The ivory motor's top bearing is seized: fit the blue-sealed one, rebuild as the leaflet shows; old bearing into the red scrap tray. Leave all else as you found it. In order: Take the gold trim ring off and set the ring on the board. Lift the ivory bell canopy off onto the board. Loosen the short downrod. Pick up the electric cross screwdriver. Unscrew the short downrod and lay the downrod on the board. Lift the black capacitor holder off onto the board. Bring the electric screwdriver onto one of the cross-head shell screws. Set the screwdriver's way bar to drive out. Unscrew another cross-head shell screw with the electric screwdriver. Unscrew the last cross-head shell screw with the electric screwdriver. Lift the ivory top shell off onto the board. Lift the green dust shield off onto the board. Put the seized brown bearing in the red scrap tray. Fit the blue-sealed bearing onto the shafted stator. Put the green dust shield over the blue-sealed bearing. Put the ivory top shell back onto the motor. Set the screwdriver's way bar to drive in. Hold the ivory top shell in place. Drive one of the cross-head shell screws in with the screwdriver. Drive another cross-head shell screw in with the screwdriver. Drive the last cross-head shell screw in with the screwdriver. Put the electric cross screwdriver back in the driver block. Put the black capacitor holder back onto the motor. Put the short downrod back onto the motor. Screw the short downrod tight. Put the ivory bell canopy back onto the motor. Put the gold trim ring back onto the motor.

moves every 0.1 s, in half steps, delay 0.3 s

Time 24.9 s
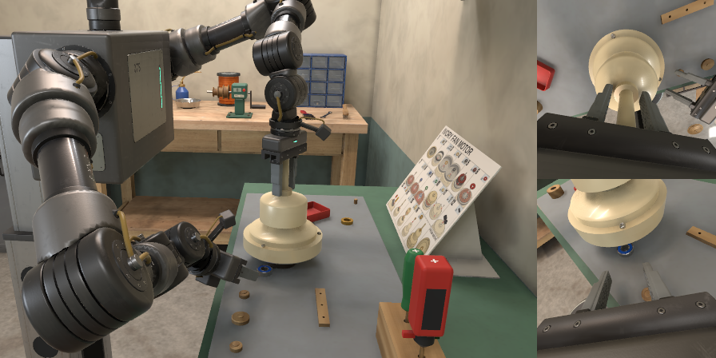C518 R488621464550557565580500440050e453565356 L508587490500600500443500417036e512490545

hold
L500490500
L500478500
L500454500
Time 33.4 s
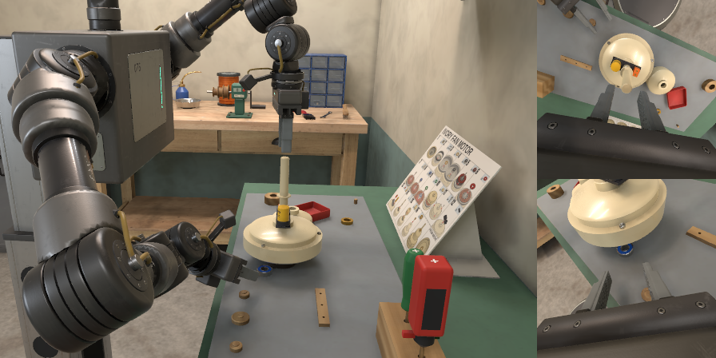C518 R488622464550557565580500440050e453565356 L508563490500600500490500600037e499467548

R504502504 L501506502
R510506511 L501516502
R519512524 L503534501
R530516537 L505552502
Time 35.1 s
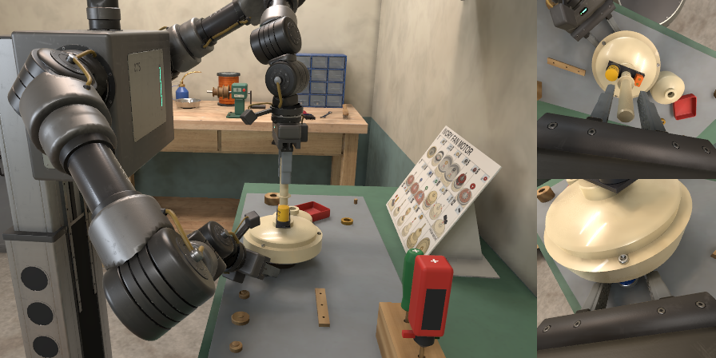C518 R499628478550557565580500440050e467571369 L508580491500600500490500599037e506478545

hold
hold
R497500499 L500500500500486500500
R491496491 L500500500500444500500e503504501
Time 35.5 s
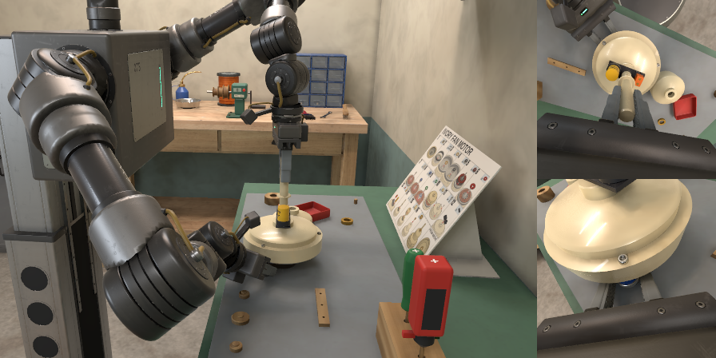C518 R499628478550557565580500440034e468571369 L508580490500600500490500599018e506478545

R485492483 L500500500500404500500
R479488472 L500500500500384500500
R474486466 L500500500500382500500
R468482458 L501500502500382500500
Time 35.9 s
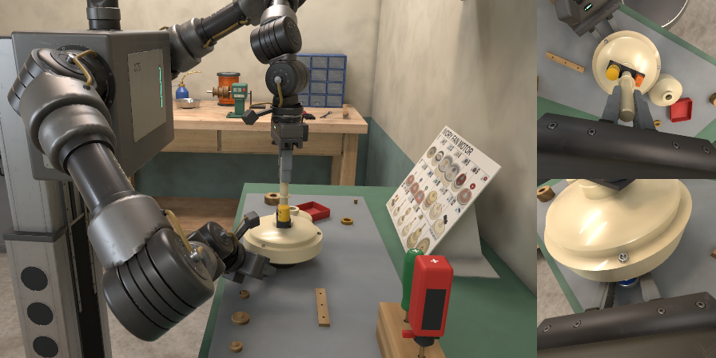C518 R498628478550557565580500440034e467571369 L508580490500600500475500597018e506478545

R465482457 L498500501500384500500e510516506
R470486463 L498500501500382500500
R481490476 L500500500500382500500
R492494488 L501500502500384500500
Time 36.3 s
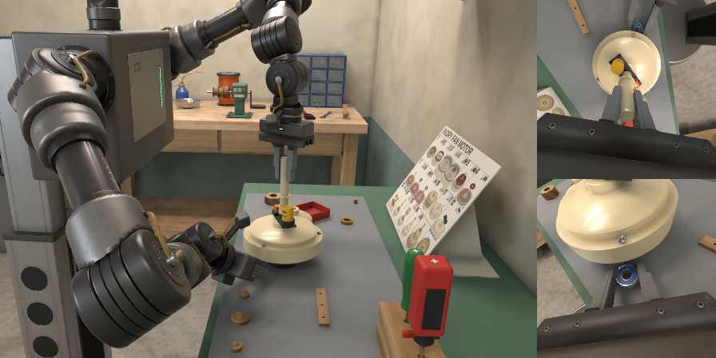C518 R493625471550557565580500440034e460568362 L508580490500600500412500547018e508482546

L501500502500382500500e507516505
L501500502500380500500
L500500500500382500500
L500500500502382499500
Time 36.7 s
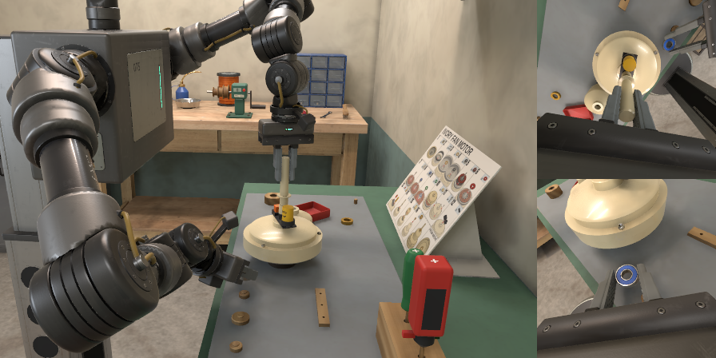C518 R489622465550557565580500440034e454566357 L508580490500600500410500457018e511487548

L500500500502382499500e498496496
L501500502499382498500e495488498
L499500503499382498500
L500500500502382499500e501502497
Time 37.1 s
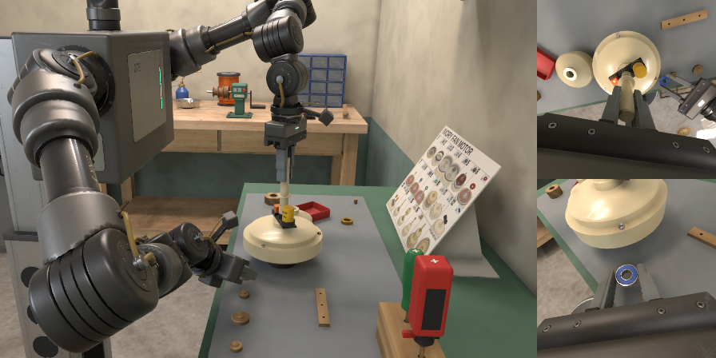C518 R489622465550557565580500440034e454566357 L508580490500600500461500408018e512490548

L503500501502382499500e497492495
L501500502502382499500
L499500503502382499500e503504501
L501500502500380500500e495490498
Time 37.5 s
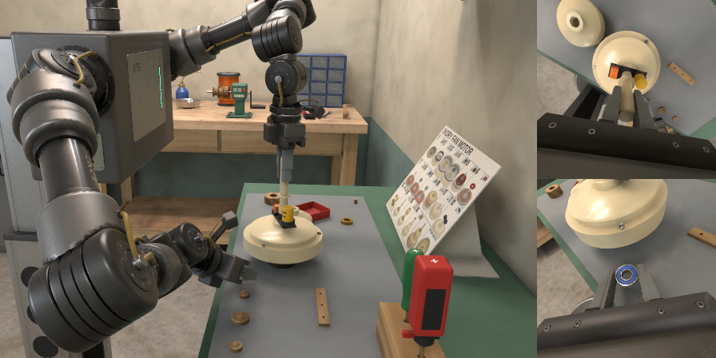C518 R489622465550557565580500440034e454566357 L508579490500600499542499409018e512489549

L501500502500382500500
L500500500502384499500
L500500500502384499500e501504497
L501500502500382500500e496492496
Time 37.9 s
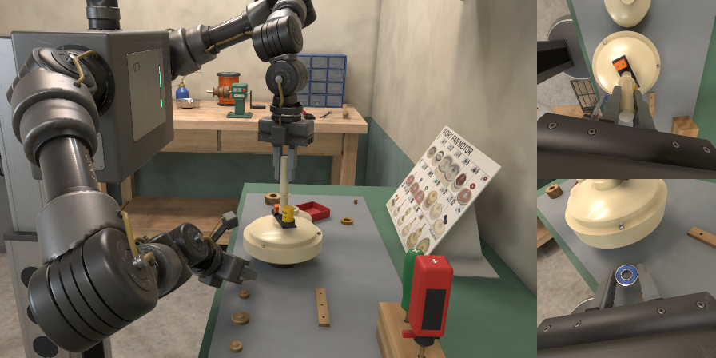C518 R489622465550557565580500440034e454565357 L508579490500600499596500471018e512488549

L499500503500396500500
L499500503500438500500
L501500502500476500500
hold
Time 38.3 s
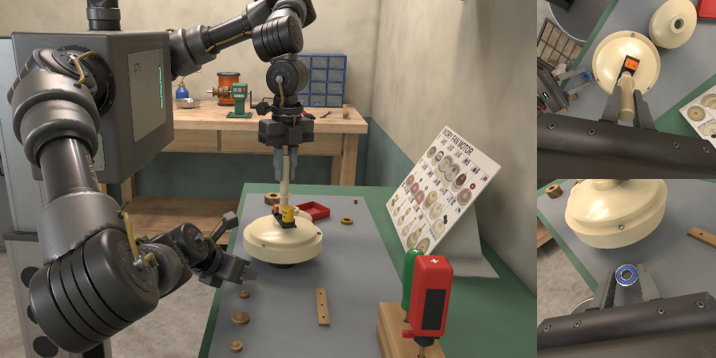C518 R489622465550557565580500440034e454566357 L508579490500600500586500551018e512489548

hold
L500500500502502499511
hold
hold
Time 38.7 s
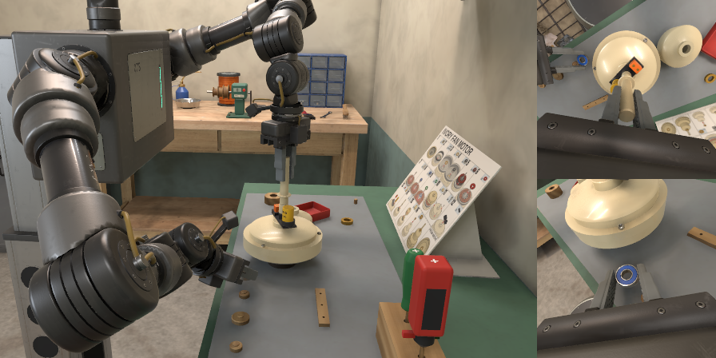C518 R489622465550557565580500440034e454566357 L508579490500600499568501573018e512490549

hold
R502500499 L498500501500514500500
R511498495500496500500 L498500501500554500500e495486498
R525496487500490500500 L500500500500594500500
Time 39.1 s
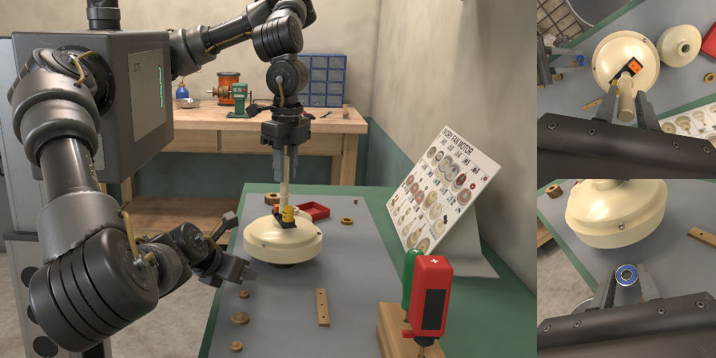C518 R489622465550557565580500440034e454566357 L508579490500600500569500573029e512489548

R546494477500482500500e532436488 L500500500500614500500
R565494469500476500500 L500500500500618500500
R582492468499470503500 L501500502500618500500e489478496
R592492474499468503500 L501500502500618500500
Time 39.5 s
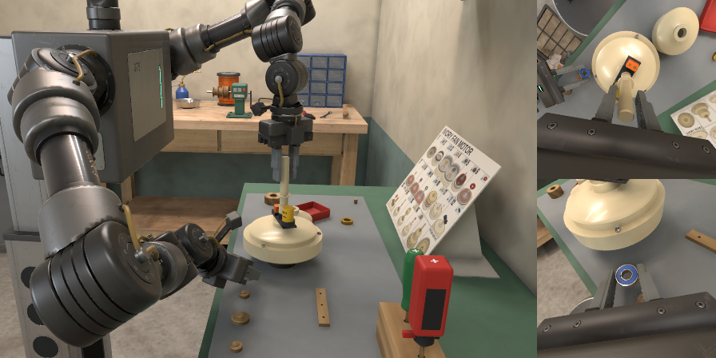C518 R491622464548557567582499442034e455562356 L508579491500600500589500545029e511487548

R598492491498468501500 L500498500500616500500
R598496509500468500500 L500498500500616500500e488480495
R598498527500468500500 L501500502500618500500
R592502541500472500500 L500500500500618500500
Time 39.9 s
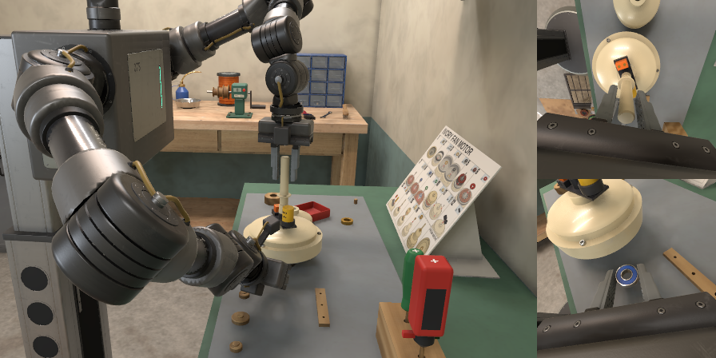C518 R507621458533557575591500460034e464549355 L508580491500600500593500464029e509484547

R585502558499476498500 L498500501500620500500e487480491
R571506570499480498500 L500498500500618500500
R560506575499484498500 L498500501500616500500
R550510573500486500500 L498500501500618500500e487482493
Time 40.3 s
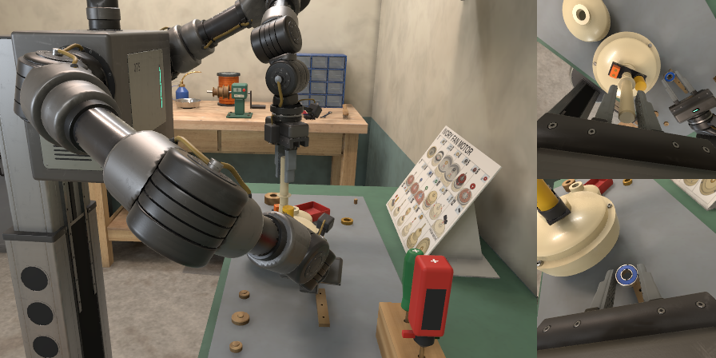C518 R529621464514557581599500483034e484546371 L508579490500600500526500403029e506479545

R536520554500490500500 L500500500500618500500
R523528533 L500498500500616500500
R509528513 L499498498500618500500e484480490
R502522504 L497500499500618500500
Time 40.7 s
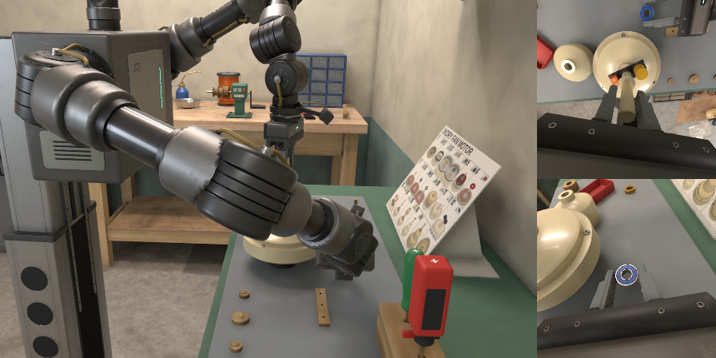C518 R541623479504557582600500495034e495548388 L508580491500600500446500416029e504475543

L500500500500616500500
L500500500500618500500e486482489
L501500502500618500500
L498498501500618500500
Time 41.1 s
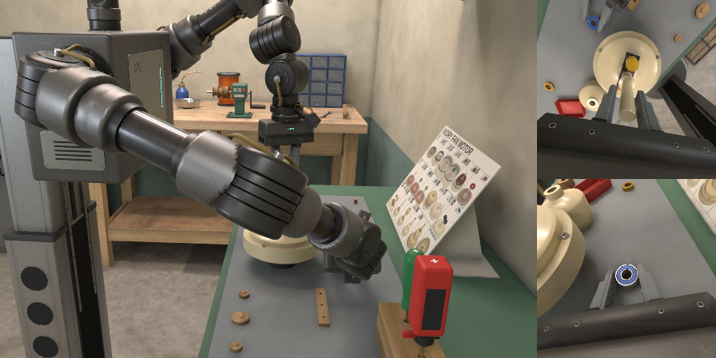C518 R543627481503557582600500496034e496551392 L508579490500600500404500473029e501472541

L498498501500618500500
L500498500500618500500e496496497
L500500500501616502500
L500500500501604502500
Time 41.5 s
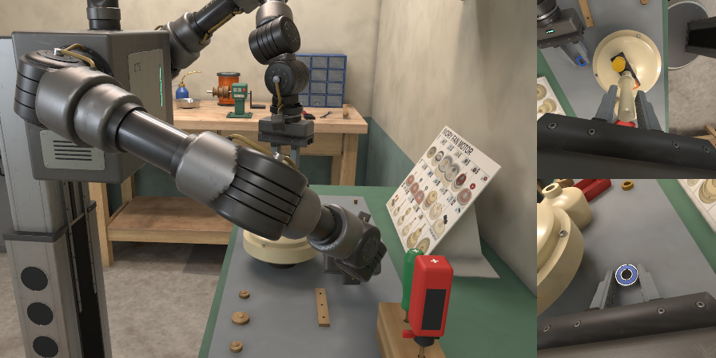C518 R543628481504557582600500496034e496551392 L508579491501600500422500563029e498468539

L500500500500562500500
L500500500500522500500
hold
L500500500500500500480
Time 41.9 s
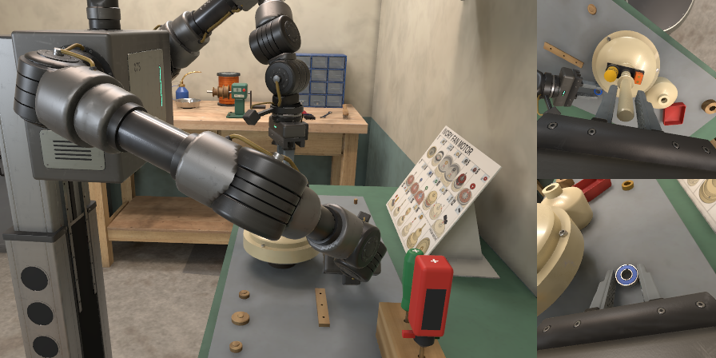C518 R543628481504557582600500496034e496551392 L508579491500600500480500598029e497468538

L500500500
hold
hold
L501500502500486500500
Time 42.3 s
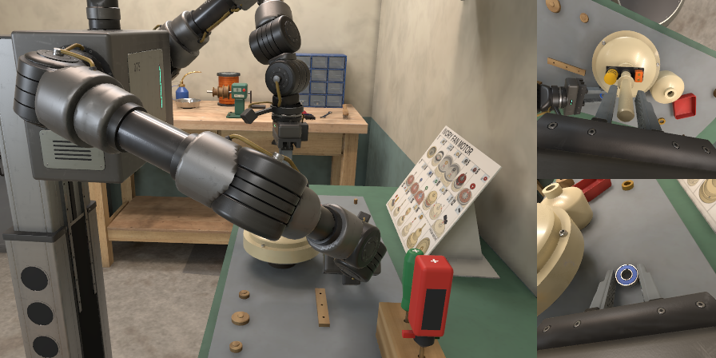C518 R543628481504557582600500496034e496551392 L508579491500600500490500600029e497468538

L501500502500444500500
L501500502500404500500
L500500500500384500500e512512510
L500500500500384500500
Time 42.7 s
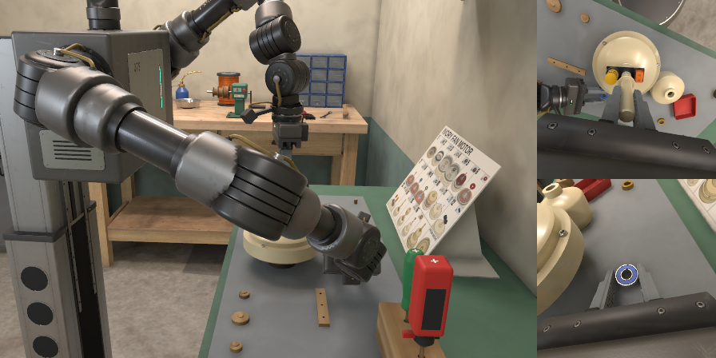C518 R543628481504557582600500496034e496551392 L508579490500600500487500599018e497468538

L498500501502382499500
L498500501502382499500
L501500502500382500500
L501500502500380500500e513514512
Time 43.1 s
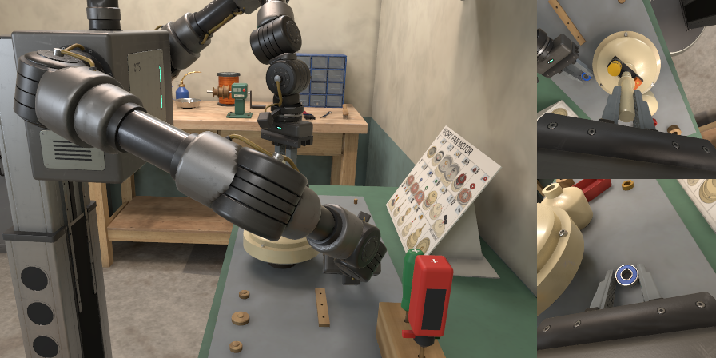C518 R543628481504557582600500496034e496551392 L508579490500600500424500565018e500470540

L501500502500382500500
L498500501502382499500
L498500501502382499500
L501500502500382500500e510516506
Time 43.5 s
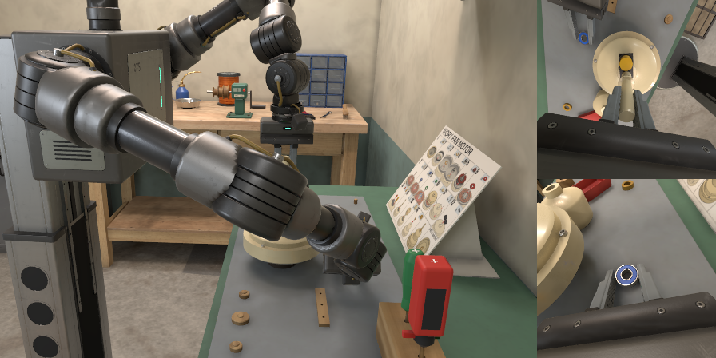C518 R543628481504557582600500496034e496551392 L508579490500600500401500487018e503474543

L501500502500382500500
L501500502500382500500
L500500500500382500500
L500500500500382500500e511516504
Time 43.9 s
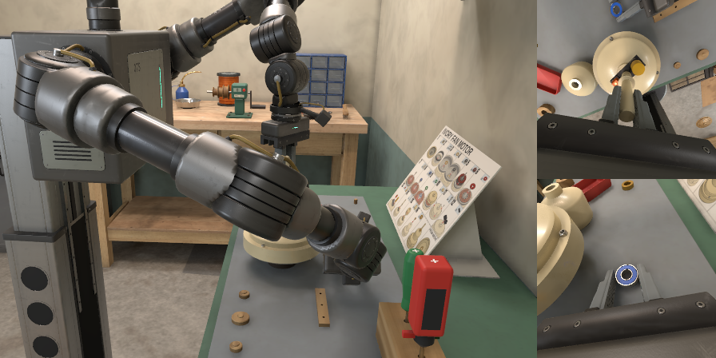C518 R543628481504557582600500496034e496551392 L508579490500600500443500418018e506478545

L500500500500382500500
L500500500500380500500
L500500500500382500500
L501500502500382500500e507516505
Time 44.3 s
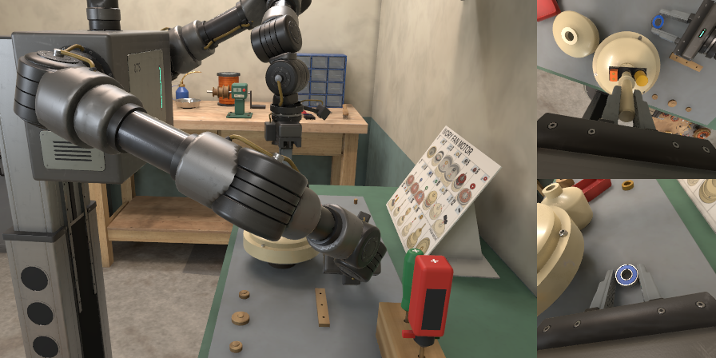C518 R543628481504557582600500496034e496551392 L508579490500600500533500406018e509482547

L501500502500382500500
L500500500500382500500
L500500500500382500500e507516501
L500500500500382500500
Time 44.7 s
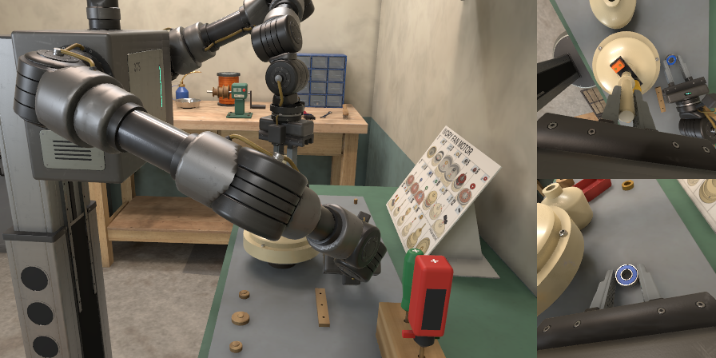C518 R543628481504557582600500496034e496551392 L508579490500600500587500451018e510486548

L500500500500382500500e503504501
L498500501500394500500e497492499
L498500501500438500500
hold
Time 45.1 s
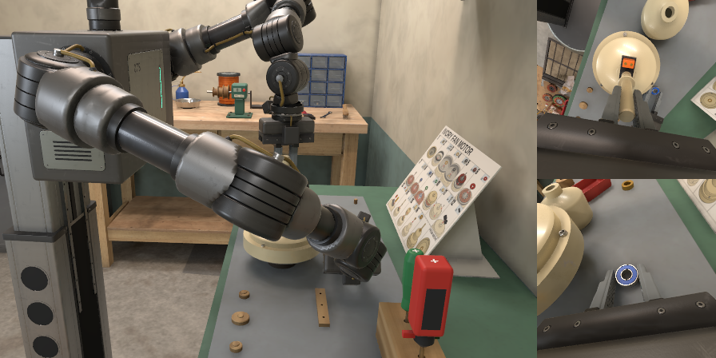C518 R543628481504557582600500496034e496551392 L508579490500600500595500532018e512489548

hold
R500500500500500500512 L501500502500500500511
hold
hold
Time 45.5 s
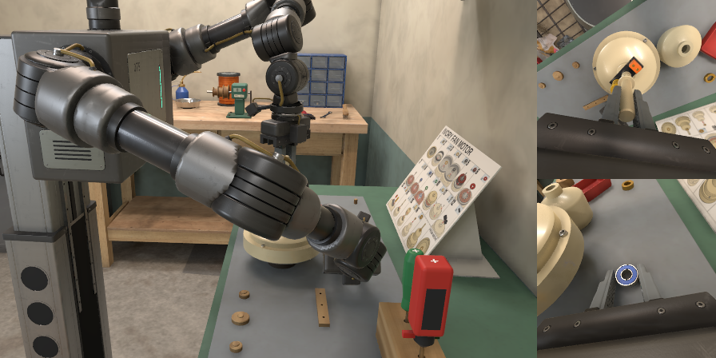C518 R543628481504557582600500496034e496551392 L508579490500600500568500573018e512488548

hold
L499500498500502500500
R499496494 L499500498500534500500
R498488483 L500500500500578500500
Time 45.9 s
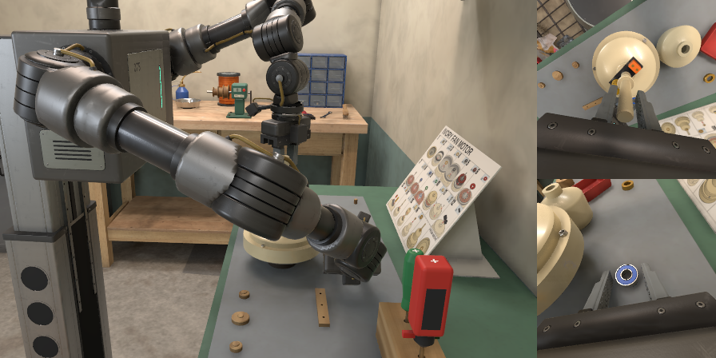C518 R543628481504557582600500496046e496551392 L508579491500600500568500573029e512488548

R499474467498500501500 L500500500500608500500e491482496
R499460453494504501500 L498498501500618500500
R500452451490508503500 L498498501499618498500e488478495
R500452455487514505500 L498498501500616500500
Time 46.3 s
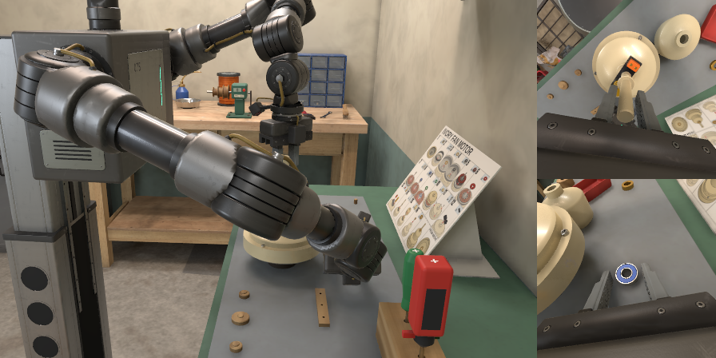C518 R543627480504557582600500496046e495551391 L508579491500600500584500554029e511487548

R502444454483518506500e489430461 L500500500500618500500e487478493
R502434450477522507500 L500500500500618500500
R502428445475526508500 L500500500500618500500
R499428445473526509500 L500498500500618500500e487480493
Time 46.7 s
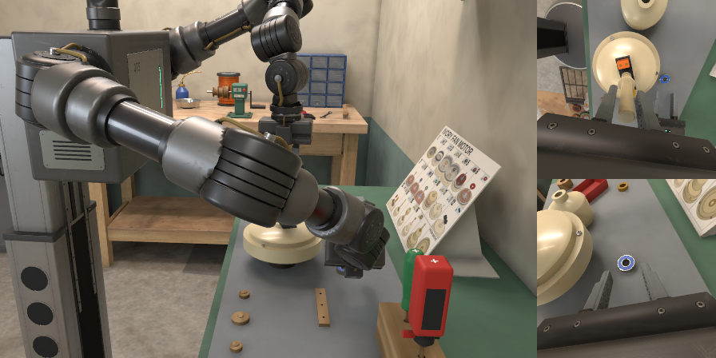C518 R543618471507562578599501490046e493542382 L508579491500600500597500474029e509483547

R500426442473526509500 L500498500500618500500
R500426442473526509500 L500498500500618500500
R500428442473526509500 L498500501498618501500e487480493
R503430440474526511503 L501500502498618501500
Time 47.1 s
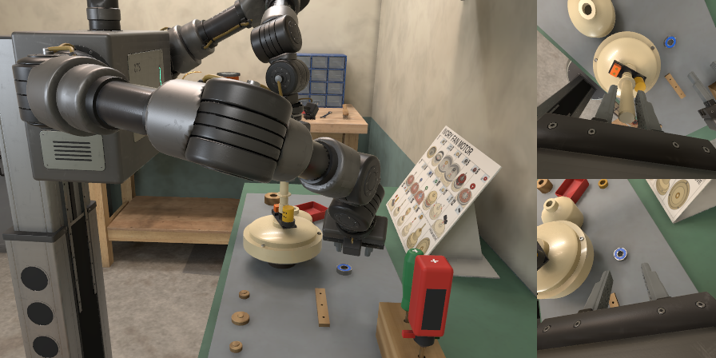C518 R543604460516575565596503472046e490525375 L508579491500600500546500411029e507480545

R507434438477526512500 L500500500500618500500
R508442436478526513505 L500500500499616498500
R512448431479528515500 L500500500500616500500e484480490
R518454428481530516503 L501500502500618500500
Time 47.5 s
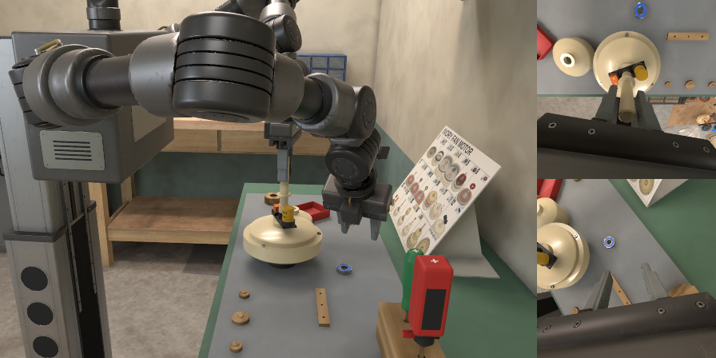C518 R543588446522587544588502452046e486506373 L508579491500600500454500411029e503475543

R520460429483530515500 L500498500500618500500
R520464429484530517504 L500500500500616500500e484482490
R521466427485530519500 L500500500500616500500
R523468426485530519503 L500500500500616500500
